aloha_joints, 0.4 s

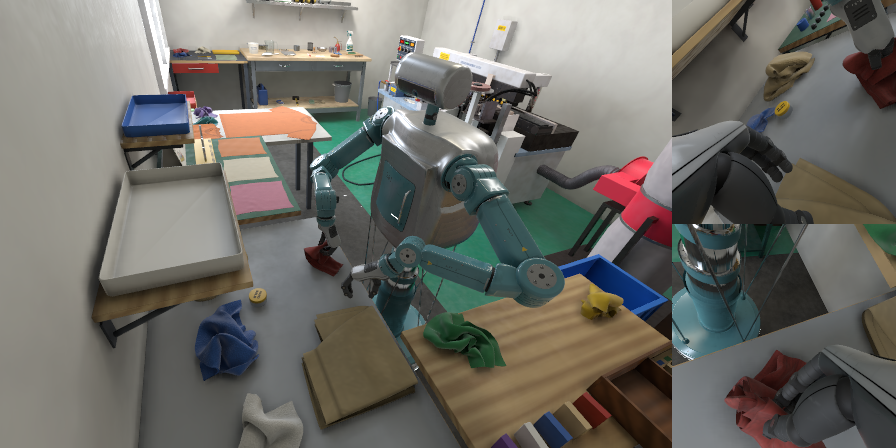R joints 54 15 -73 98 55 -94 -39, 368 -42 68, 21 -46 -86, -36 78 -51, 5, tips 14 34 126, 21 53 126, 3 55 125. L joints 8 73 -24 136 47 -54 27, 366 265 143, 0 0 -100, -88 48 0, 45, tips 15 -17 124, 21 -77 126, 4 -77 125. Torso joints 357. Base. Camera 721 805 860, -34 -73 -59, -92 37 7
[0.142, 1.275, -0.421, 2.372, 0.825, -0.949, 0.469, 0.47, 0.015, -0.017, 0.124, 0.021, -0.077, 0.126, 0.004, -0.077, 0.125, 0.939, 0.254, -1.278, 1.718, 0.957, -1.634, -0.688, 0.05, 0.014, 0.034, 0.126, 0.021, 0.053, 0.126, 0.003, 0.055, 0.125, 0.357, 0.000, 0.000, 0.000]

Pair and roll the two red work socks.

[0.142, 1.275, -0.421, 2.372, 0.825, -0.948, 0.469, 0.47, 0.015, -0.016, 0.125, 0.021, -0.077, 0.126, 0.004, -0.077, 0.125, 0.993, 0.114, -1.401, 1.656, 0.859, -1.762, -0.587, 0.00, 0.020, 0.073, 0.107, 0.019, 0.030, 0.115, 0.005, 0.043, 0.119, 0.357, 0.000, 0.000, 0.000]
